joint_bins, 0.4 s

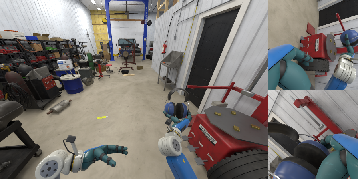R joints 6 12 -20 127 -60 -72 141, 568 -252 1177, 100 0 0, 0 -100 0, 96, tips 15 -22 117, 21 114 116, 4 113 121. L joints -10 10 5 142 79 -87 83, 342 57 1150, -23 -97 12, -72 25 64, 96, tips 15 12 123, 21 -106 124, 4 -106 125. Torso joints 725. Base. Head 0 27. Camera 146 0 1545, 89 0 -46, 0 -100 0

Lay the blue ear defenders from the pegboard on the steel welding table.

129 128 128 127 128 128 128 255 128 128 128 128 128 128 128 128 128 129 128 128 127 128 128 128 255 128 128 128 128 128 128 128 128 128 128 128 128 128 128 128
